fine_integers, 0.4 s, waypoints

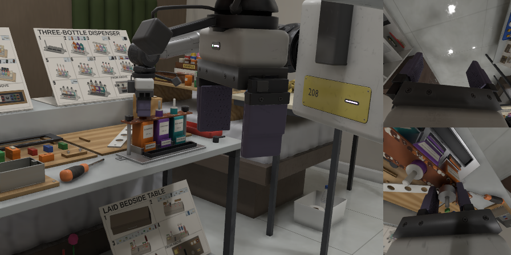R 351 -532 137, 0 0 -100, 20 98 0, 40. L 506 347 294, 0 0 -100, 0 -100 0, 94. Base. Camera 719 740 400, -37 -90 -23, -93 38 4
35122,-53175,13726,-3159,-31226,-30,3975,50613,34702,29421,31413,6,9,9400,0,0,0

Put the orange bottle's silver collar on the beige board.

35062,-53256,13665,-16836,-26503,-49,3975,50611,34699,29422,31413,6,8,9400,-12,23,3
